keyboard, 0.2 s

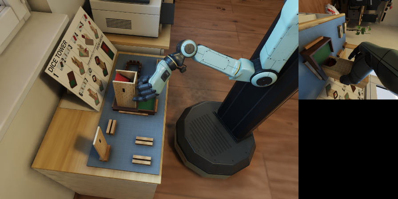R -31 676 498, -83 55 9, -11 0 -99, 49, tips 20 9 149, 20 103 150, 8 52 89, -13 48 79. Base. Camera 1527, 2 83 55, 100 -3 0

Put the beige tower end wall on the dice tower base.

> d5 r3 s2 l2
